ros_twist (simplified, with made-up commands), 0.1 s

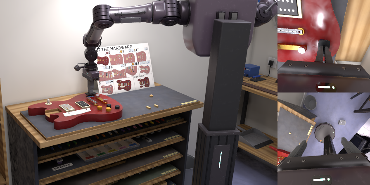R 305 -191 438, 0 1 -100, -51 -86 0, 110. L 361 559 87, 1 0 -100, 91 41 1, 5. Base. Camera -1466 696 714, 92 -21 -32, -20 -98 5

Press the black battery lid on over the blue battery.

right_twist: {linear: {x: 0.000, y: 0.000, z: 0.000}, angular: {x: 0.00, y: 0.00, z: 0.00}}
right_gripper: {position: 0.110}
left_twist: {linear: {x: 0.000, y: 0.000, z: 0.000}, angular: {x: 0.00, y: 0.00, z: 0.00}}
left_gripper: {position: 0.000}
cmd_vel: {linear: {x: 0.000, y: 0.000}, angular: {z: 0.00}}
